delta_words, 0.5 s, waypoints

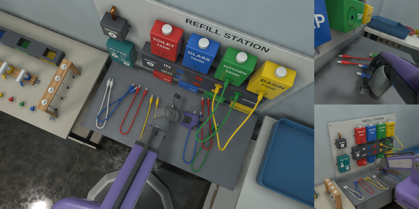R 165 1249 274, 15 93 35, 91 0 -41, 8, tips 17 29 104, 18 66 105, 7 36 87, -9 32 79, -18 32 71. Base. Camera 2017, -1 97 25, 100 1 0

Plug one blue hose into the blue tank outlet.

R right 7 down 33 near 5 tipnear 2 cw 2 tipleft 1 open 1t500500500i500500500m500501500r500500499l501501500 B500500500
